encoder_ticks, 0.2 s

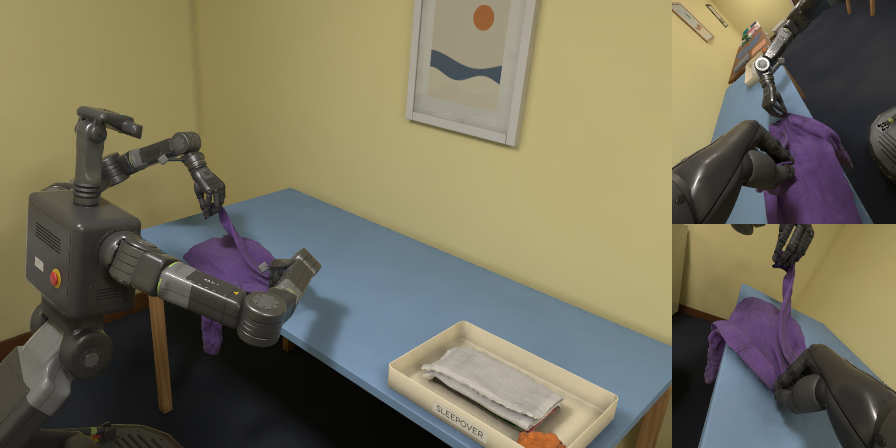R joints 70 66 -66 102 121 -48 -46, 491 -204 803, 0 34 -94, 43 85 31, 0, tips 14 39 125, 22 48 125, 2 48 126, -13 47 121, -28 49 109. L joints 99 39 -65 104 107 -78 -19, 457 67 966, 0 0 -100, -8 100 0, 0, tips 15 -39 125, 22 -51 126, 5 -50 125, -13 -47 122, -28 -49 109. Torso joints 168. Base. Camera -558 -1467 1721, 66 64 -40, 71 -71 3
2845,2799,1295,3207,3421,1498,1526,0,14,39,125,22,48,125,2,48,126,-13,47,121,-28,49,109,3179,2497,1306,3230,3268,1159,1832,0,15,-39,125,22,-51,126,5,-50,125,-13,-47,122,-28,-49,109,168,0,0,2048

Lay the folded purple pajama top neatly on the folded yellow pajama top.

2845,2799,1295,3206,3421,1498,1525,0,19,72,109,18,30,116,5,38,121,-13,48,121,-28,50,109,3188,2469,1311,3122,3271,1126,1769,0,19,-72,108,19,-31,117,5,-41,121,-13,-47,122,-28,-50,109,168,0,0,2048
